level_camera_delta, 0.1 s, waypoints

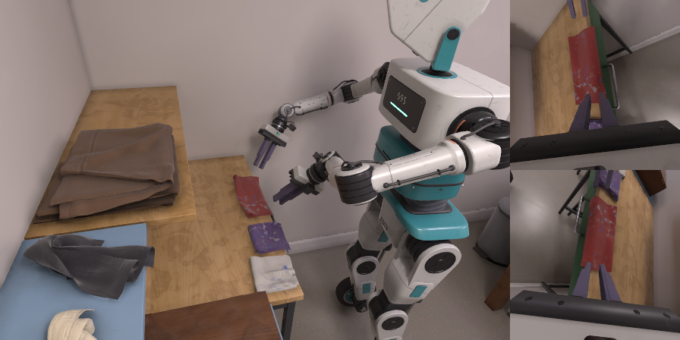R 38 755 1182, -43 73 -53, -77 -60 -20, 20. L 110 757 950, -62 76 20, 79 59 20, 20. Base. Camera 1575, 1 55 83, 100 -3 0

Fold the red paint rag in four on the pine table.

R498499499496505494500 L503497500507492495506 B500500500
